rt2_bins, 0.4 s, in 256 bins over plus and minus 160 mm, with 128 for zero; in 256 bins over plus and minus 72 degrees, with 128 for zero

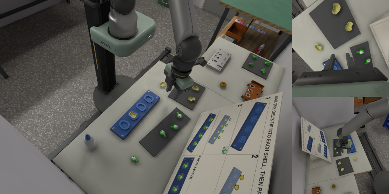R 473 -210 63, 0 0 -100, 91 -41 0, 35. Base. Camera 601 -662 636, -28 52 -81, 80 59 10

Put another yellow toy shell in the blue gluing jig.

0 160 198 128 128 128 104 173 128 128 128
